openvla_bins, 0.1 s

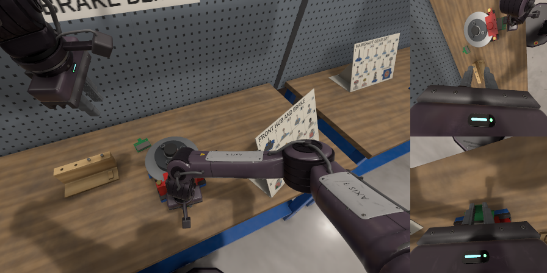R -69 254 710, -1 55 83, -97 20 -15, 18. L -232 -68 403, 0 38 93, 2 92 -38, 26. Base. Head 0 50. Camera 788, 0 -64 -77

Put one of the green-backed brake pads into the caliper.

129 127 129 128 125 125 0 128 128 128 128 128 128 60 128 128 128 128 128
